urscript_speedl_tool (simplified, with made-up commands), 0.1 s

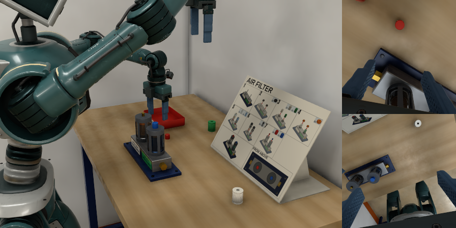R 79 197 1114, 0 100 0, 22 0 -98, 110. L -57 550 1425, 0 100 1, 68 1 -73, 69. Base. Camera 674, -1 36 93, 100 1 0

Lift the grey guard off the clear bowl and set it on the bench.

right: speedl(in_tool([0.000, 0.000, 0.000, 0.00, 0.00, 0.00]), a=5)
right: rq_move(0)
left: speedl(in_tool([-0.183, 0.057, -0.154, -0.04, 0.01, 0.54]), a=5)
left: rq_move(84)
set_base([0.000, 0.000, 0.00])
